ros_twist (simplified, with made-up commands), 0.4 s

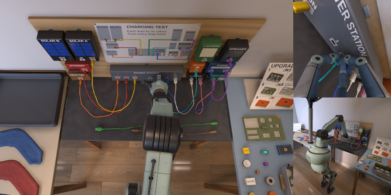R 672 4 853, 78 5 -62, 37 -84 40, 7, tips 0 -15 145, -3 -1 135, -12 10 145. Base. Camera 178 31 1877, 35 3 -94, 9 -100 1

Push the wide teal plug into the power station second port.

twist: {linear: {x: 0.002, y: -0.001, z: 0.004}, angular: {x: -0.01, y: 0.08, z: 0.01}}
gripper: {position: 0.000}
thumb: {thumb_x: 0.000, thumb_y: 0.000, thumb_z: 0.000}
index: {index_x: 0.000, index_y: 0.000, index_z: 0.000}
middle: {middle_x: -0.005, middle_y: -0.006, middle_z: 0.003}
cmd_vel: {linear: {x: 0.000, y: 0.000}, angular: {z: 0.000}}
